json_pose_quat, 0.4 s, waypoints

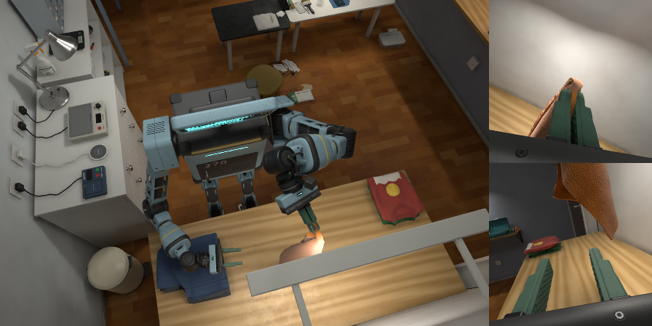R 457 -41 1021, 15 99 7, 99 -15 1, 43. L 516 169 1515, 84 28 -47, 31 -95 -1, 3. Base. Camera 704 -69 2414, -43 10 -90, 23 97 -1
{"right": {"position": [0.457, -0.041, 1.021], "rotation": [0.476, -0.515, -0.446, -0.556], "gripper": 0.043}, "left": {"position": [0.516, 0.169, 1.515], "rotation": [0.083, -0.847, -0.132, -0.508], "gripper": 0.003}, "base": [0.000, 0.000, 0.000]}

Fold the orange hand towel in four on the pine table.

{"right": {"position": [0.454, -0.035, 1.023], "rotation": [0.475, -0.513, -0.439, -0.564]}, "left": {"position": [0.515, 0.168, 1.516], "rotation": [0.121, -0.834, -0.195, -0.502], "gripper": 0.000}}
